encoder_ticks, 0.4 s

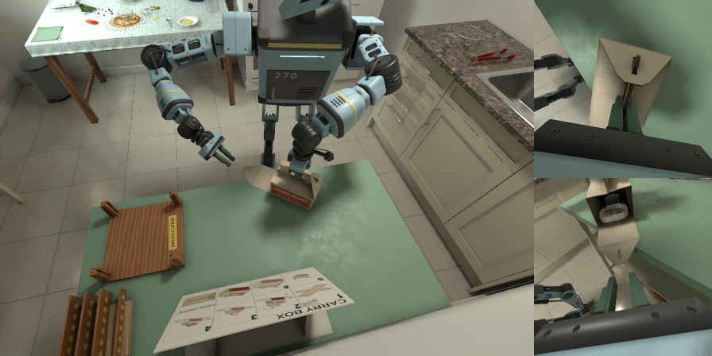R joints 53 81 -60 115 -54 30 -71, 421 -282 27, 34 74 -58, 91 -41 0, 22. L joints 128 -1 -119 68 -63 71 124, 545 -18 106, -1 0 -100, 90 -43 -1, 3. Torso joints 443. Base. Camera 1087 -153 873, -57 2 -82, 1 100 2
2655,2970,1369,3356,1431,2385,1245,22,3501,2042,696,2821,1331,2854,3461,3,443,0,0,2048

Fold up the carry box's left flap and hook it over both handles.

2654,2954,1364,3346,1417,2380,1250,22,3500,2036,693,2812,1331,2859,3466,1,443,0,0,2048
